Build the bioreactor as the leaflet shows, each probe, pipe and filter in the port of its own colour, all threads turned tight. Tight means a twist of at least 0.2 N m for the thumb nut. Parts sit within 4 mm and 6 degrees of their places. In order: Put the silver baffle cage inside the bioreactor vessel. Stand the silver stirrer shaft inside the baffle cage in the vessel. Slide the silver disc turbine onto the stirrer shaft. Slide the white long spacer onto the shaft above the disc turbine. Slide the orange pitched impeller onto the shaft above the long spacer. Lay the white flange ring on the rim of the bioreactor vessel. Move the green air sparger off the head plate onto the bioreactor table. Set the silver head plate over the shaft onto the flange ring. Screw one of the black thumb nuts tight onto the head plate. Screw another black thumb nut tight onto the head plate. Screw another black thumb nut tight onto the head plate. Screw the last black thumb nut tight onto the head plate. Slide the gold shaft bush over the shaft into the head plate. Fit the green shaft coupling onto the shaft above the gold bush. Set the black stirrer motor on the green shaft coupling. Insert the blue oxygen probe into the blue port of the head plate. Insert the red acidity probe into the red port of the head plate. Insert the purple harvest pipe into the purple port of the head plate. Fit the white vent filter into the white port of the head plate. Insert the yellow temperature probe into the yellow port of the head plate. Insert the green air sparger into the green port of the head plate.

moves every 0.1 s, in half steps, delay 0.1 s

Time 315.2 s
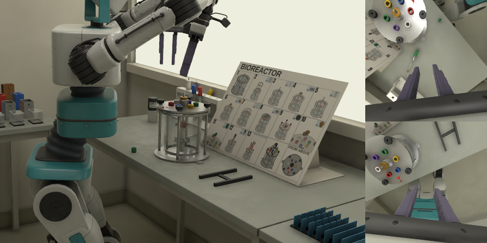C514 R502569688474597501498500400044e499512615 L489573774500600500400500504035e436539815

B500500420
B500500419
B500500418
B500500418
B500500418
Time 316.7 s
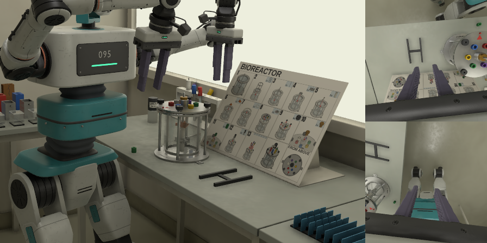C514 R477569617484597520422500437044e420512574 L534573683499600500439499579035e532539750

B500500462
B500500469
L500500502 B500500475
R502500500 B500500482
R502500502 L502500502 B500500489
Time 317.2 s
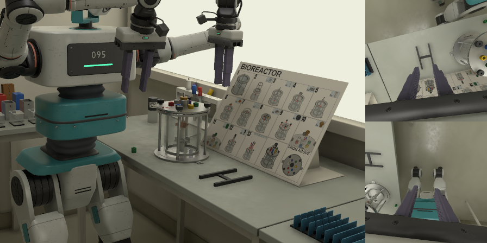C514 R468569609487597522414500449044e405512574 L534573666500600500450500587035e541539733

L502500502 B499500496
B492500500
B480500501
B466500500
B455500500
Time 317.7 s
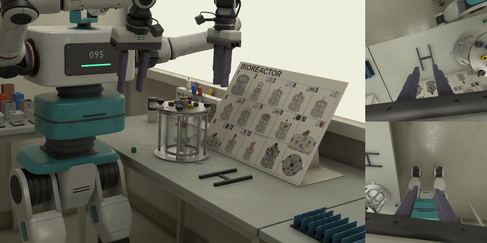C514 R465569611487596523413500450044e401512577 L532573667499600500452499588035e539539734

B447500500
B442500500
B439500500
B440500500
B445500500
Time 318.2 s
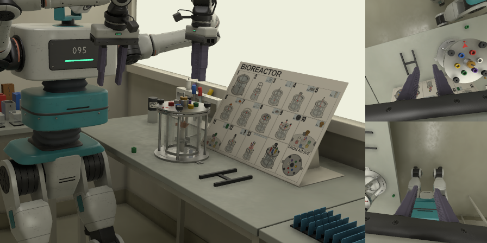C514 R446569635487597523413500450044e383512601 L513573691499600500452500588035e521539758

B453500500
B462500500
B474500500
B487500500
B497500503
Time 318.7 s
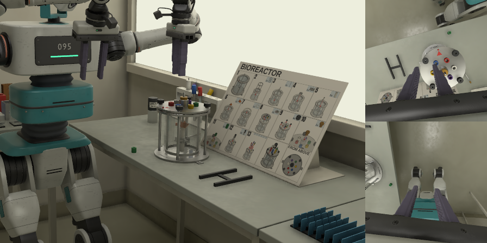C514 R431569654487597522413500450044e368512620 L498572711500600500452500588035e506539777

B501500511
B501500521
B500500532
L500500504 B500500542
R502500500 B500500551
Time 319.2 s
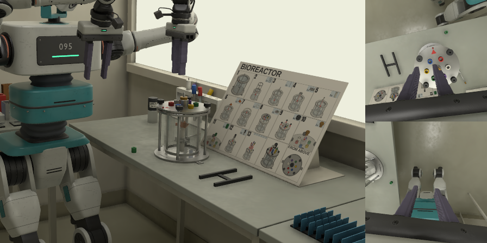C514 R435569658486597522416500445044e374512620 L498573718500600500447500585035e502539785

B499500558
R502500502500498500500 B499500565
B500500571
B500500574
L500500500 B500500576
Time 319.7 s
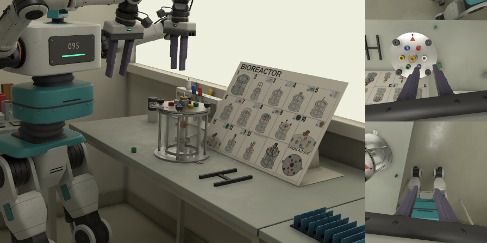C514 R450569673481597518432500427044e399512622 L497573746500600500428500570035e485539812

B500500578
B500500577
B500500575
L500500500 B500500571
B500500566
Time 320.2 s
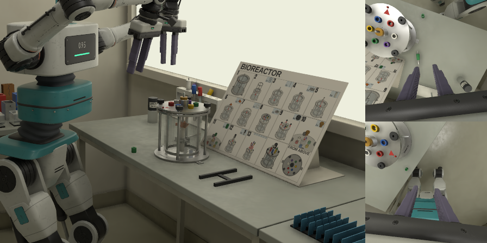C514 R462569696476597511457500410044e428512633 L485573780500600500411500546035e455539840

B500500560
B500500553
B500500544
R500500498 B500500534
L502500498 B500500524
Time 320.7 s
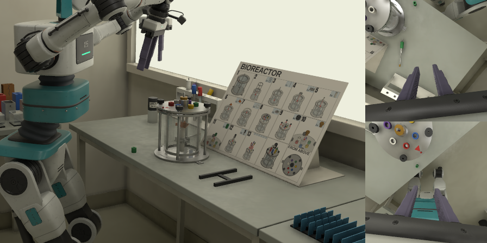C514 R466569715475597506477500403044e448512646 L471573802500600499403500525035e428539854

R500500498 B500500514
R500500498500502500500 L502500498
L500500498
hold
hold
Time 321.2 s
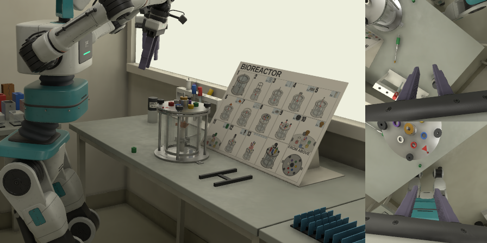C514 R467569719474597505481500402044e451512649 L467573806500600500402500520035e422539856

hold
R498528504500488498500
R493558509503476494500
R490582515503466492500
R488596517503460490500
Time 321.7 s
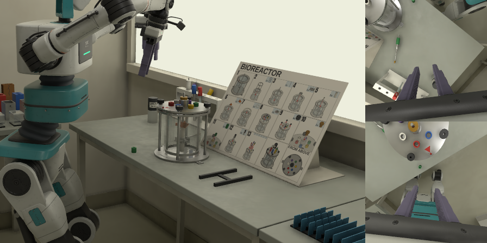C514 R466577721477597503493501400044e453514649 L467573806500600500402500521035e422539856

R488604519505458488500
R488606517505458488500
R488606517503456488500
R490604519503456488500
R490604519505458488500e518538524
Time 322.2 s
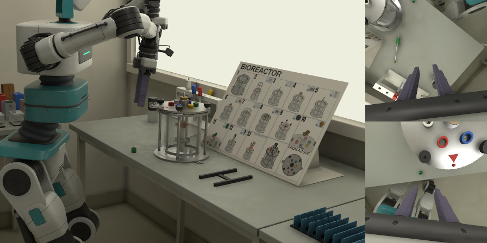C514 R463607726487599498535503406044e459525653 L467573806500600500402500521035e422539856

R488604519505458490500
R488604519505456490500
R490600519505458488500
R490584517505466490500
R493564513503474492500
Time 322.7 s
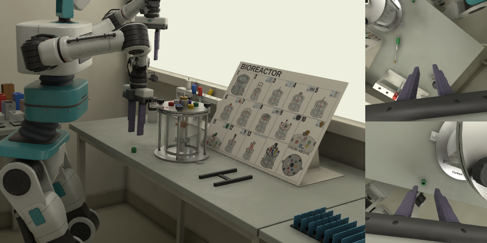C514 R460635731497600499569501428044e464538661 L467573806500600500402500521035e422539856

R497536506503484494500
R500510502
hold
hold
hold
hold
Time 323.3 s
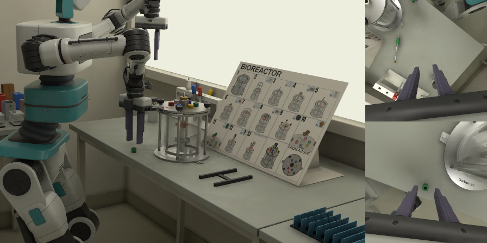C514 R459642732500600500576500435044e465543664 L467573806500600500402500521035e422539856

R498518502
R498538504
R498544502
R500540500500502500500
R500524500
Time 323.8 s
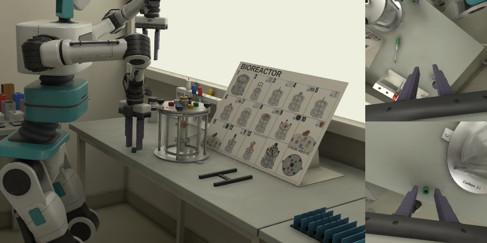C514 R459649732500600500576500435044e465546666 L467573806500600500402500521035e422539856

R500506500500500500500
R500500500
hold
R500500500500500500460
R500500500500500500460
R500500500500500500460
hold
R500500500500500500461
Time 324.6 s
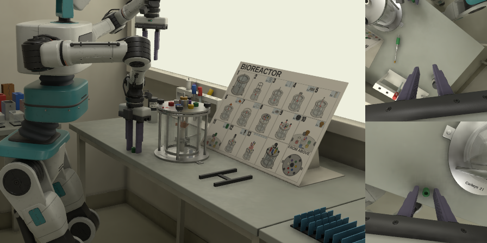C514 R458651733500600500576500434028e465548667 L467573806500600500402500521035e422539856

hold
R500496500
R500478500
R500454500
R500426500e493450489
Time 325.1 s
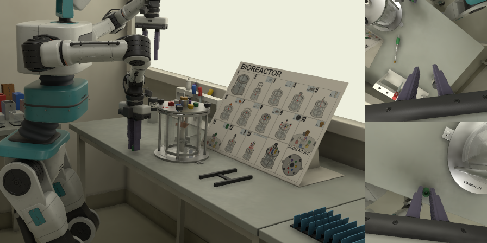C514 R459648732500600500575500434018e465547666 L467573806500600500402500521035e422539856

R500408500
R500398500
R500394500
R508394499
R518396500
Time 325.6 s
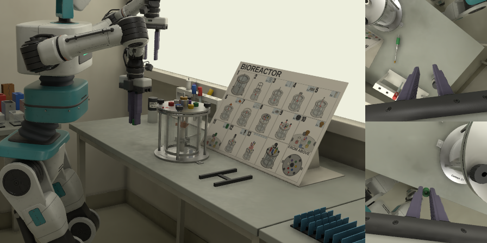C514 R459621733500600500576500435018e462533661 L467573806500600500402500521035e422539856

R536404500
R557414498
R575428498
R587442499
R595452498
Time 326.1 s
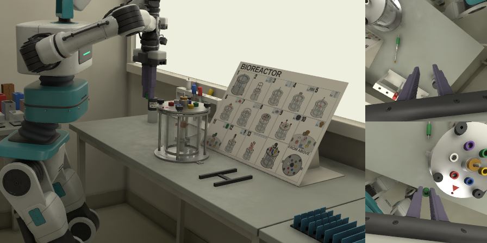C514 R473597732500600500576500435018e459524658 L467573806500600500402500521035e422539856

R599458499
R601462499
R597466498
R575482498
R548502499
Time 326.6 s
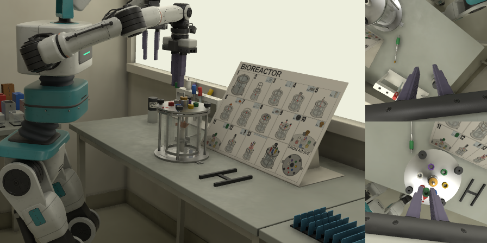C514 R499586732499600500576501435018e460525667 L467573806500600500402500521035e422539856

R524508499
hold
hold
hold
R500508502
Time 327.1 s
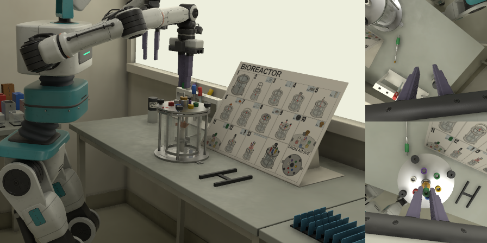C514 R504587731500600500576500435018e460527670 L467573806500600500402500521035e422539856

R502516502
R502524502
R500528500
R498530500
R500528500
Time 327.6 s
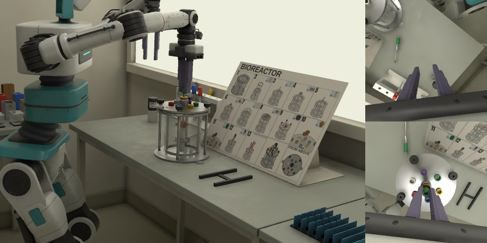C514 R504593732500600500576500435018e461529670 L467573806500600500402500521035e422539856

R500516500
R500506500
hold
hold
R500504500500500502518 L500500500500500500539
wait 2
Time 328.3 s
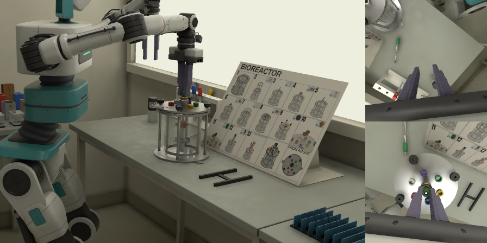C514 R504595732500600500576500435018e462531670 L467573806500600500402500521035e422539856

L502500500
hold
hold
R500488500 L499508508498502502500
R500464498 L500524522492506503500
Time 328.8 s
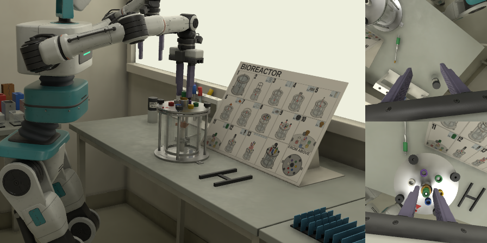C514 R504596732499600500576500435036e462531670 L467573806500600500402500521074e422539856

R492454479 L500542540485510506500
R480462447e489466438 L500554556479514510500
R471474418 L502560561477518510500
R466480408 L501562563477518510500
R464484408 L501564564477516510500
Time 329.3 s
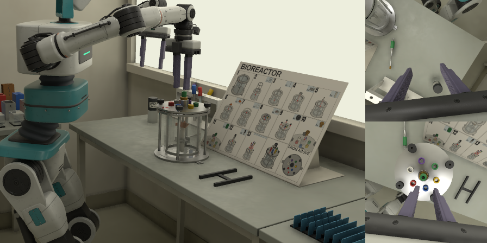C514 R500586721500600500576500434036e459524658 L467584818492598485405497531074e412548860

R464488406 L501564566477516510500
R464492404 L501562566479518510500
R464496404 L501560564479518508500
R466500404 L501562564477518508500
R466502406 L499562564477518510500
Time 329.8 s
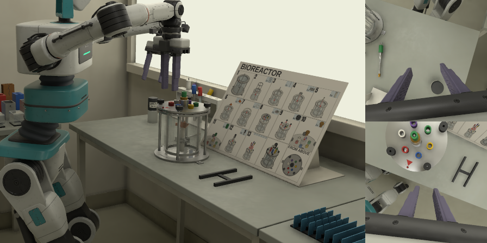C514 R490583695500600500576500434036e451523631 L468602836478591465412497547074e408552861

R464502406e446506424 L500554558481516508500
R464502404e441510427 L501542546485512506500
R464504406 L501528530492510503500
R466506406
R469504416
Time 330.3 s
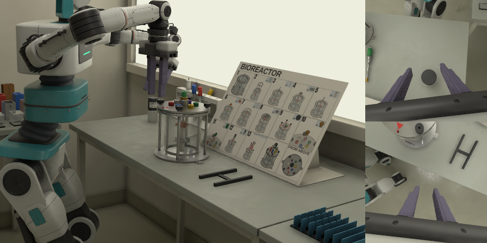C514 R481584669500600500576500435036e435527609 L467615851466582453419500558074e419554859

R475504433 L500498500502500500500
R484504458498500500500
R494502483 L502502500
hold
hold
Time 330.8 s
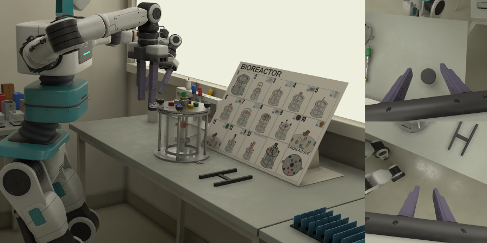C514 R475585653500600500576500435036e424533600 L467615851466582454419500559074e419554859

hold
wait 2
L502498500
hold
L502500500
hold
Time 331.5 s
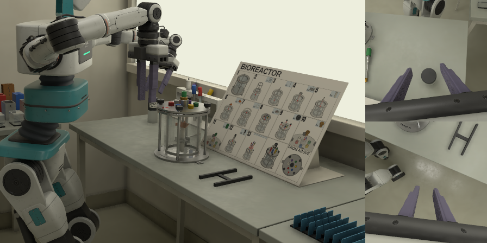C514 R475585654500600500576500434036e425532600 L468615851466582454419500559074e420554858

hold
L498522504
L497542508
L497550506e506506499
L500552502e508504497
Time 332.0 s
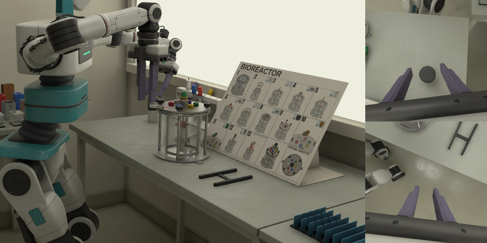C514 R475585654500600500576500434036e425532600 L467621852466582454419500559074e420555858

L500550500
L500546500
L500528500
hold
hold
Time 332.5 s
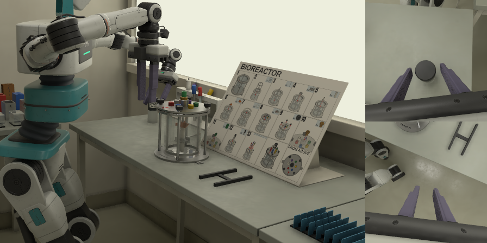C514 R475585654500600500576500434036e425532600 L467632852466582454419500559074e423557857

hold
L500500500500500500460
L500500500500500500460
L500500500500500500460
hold
L500500500500500500460
L500500500500500500460
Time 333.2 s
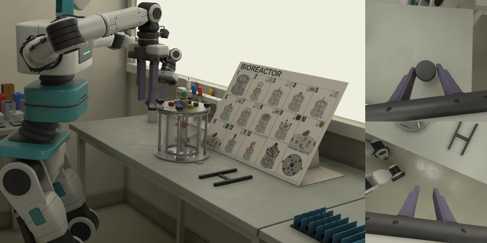C514 R475585654500600500576500434036e425532600 L467632852466582454419500559047e422557857

L500496500500500500490
L500484500500500500490
L502466496500500500490
L509452477500498500500
L513446455498496500500
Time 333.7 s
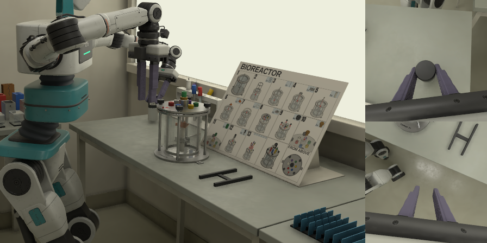C514 R475585654500600500576500434036e425532600 L468628851466582454419499559047e421556858

L519444432498496500500
L525444416498496500500
L526446410500496502500
Re500502500 L526446410500494502500e513484495
L526444408498494500500e517484494
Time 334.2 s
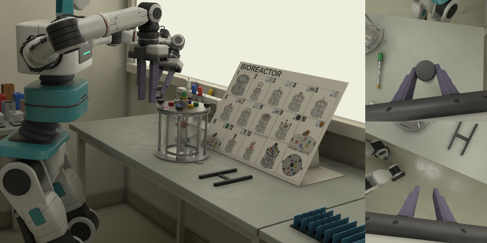C514 R475585654500600500576500434036e425532600 L474613830468582453417499555047e420553858

L528444408498494500500e521484490
L528446410498494500500
L526446410498494500500
L526446410498494500500
L526444410
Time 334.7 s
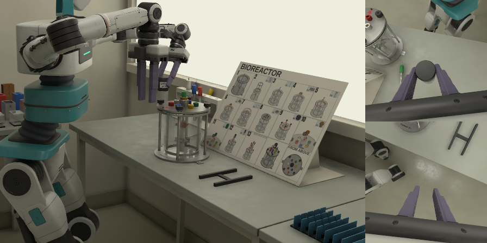C514 R475585654500600500576500434036e425532600 L481599805471582451414500550047e426549855

L528446410498496500500e545476473
L528448410500494500500e543474470
L526450408500494500500e544474467
L526450408498494500500e544472463
L528452408498494500500
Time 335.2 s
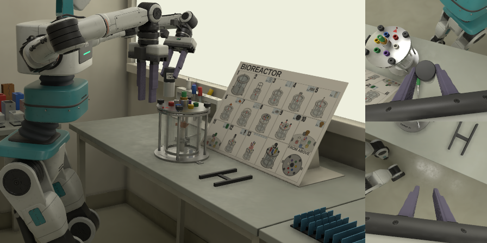C514 R475585654500600500576500434036e425532600 L488585780473582449411499546047e439543847

L528454406498494500500
L528456406500494500500
L528458406500494500500e544472442
L528458404498494498500e541468438
L526458404498494498500e539472434
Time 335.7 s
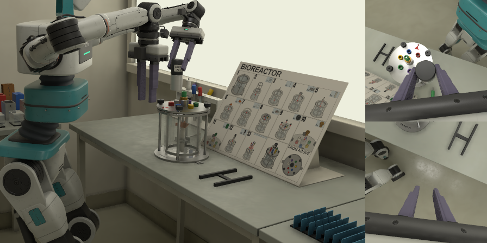C514 R475585654500600500576500434036e425532600 L496573754476582448409499542047e452536833

L528458404e536472427
L528462410500496500500e532474423
L519482432500494500500e522486444
L511500457e511498471
L506504483e505502490
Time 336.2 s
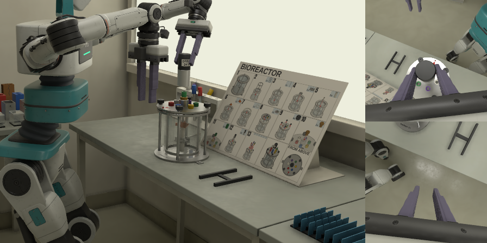C514 R475585653500600500576500434036e425532600 L503566730478582447407499538047e461529814

L502500496e500500498
hold
hold
hold
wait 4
L498506502
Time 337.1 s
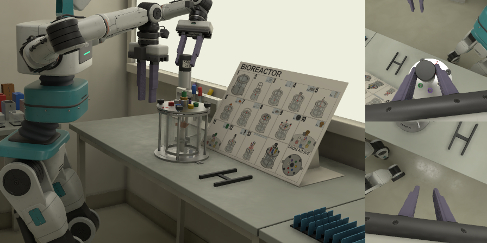C514 R475585654500600500576500434036e425532600 L503566729479582447407500537047e462529812

L500516502
L500522502
L500524500
L500534500
L500542500
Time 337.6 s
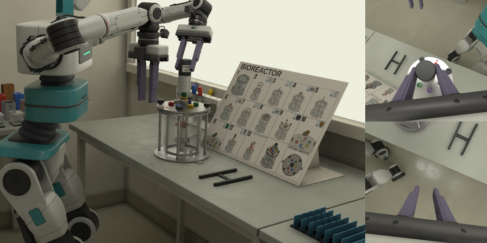C514 R475585654500600500576500434036e425532600 L503571729478582447407500537047e462532814

L500542502
L500538502e499510508
L498532500
L500526500
L500514502
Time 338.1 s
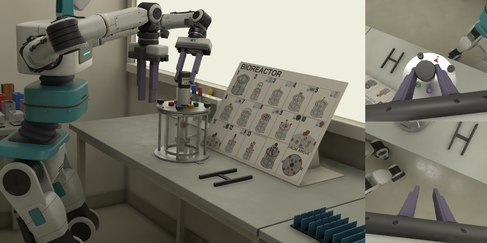C514 R475585654500600500576500434036e425532600 L503583729478582447407500537047e463536816

hold
hold
L500504500500500500515
hold
hold
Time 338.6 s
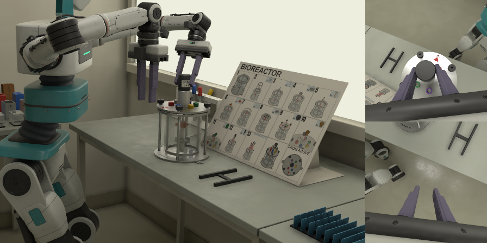C514 R475585654500600500576500434036e425532600 L503584729479582446407500537047e463537816

hold
L500496500
L498476500
L500454502
L501438508500494500500
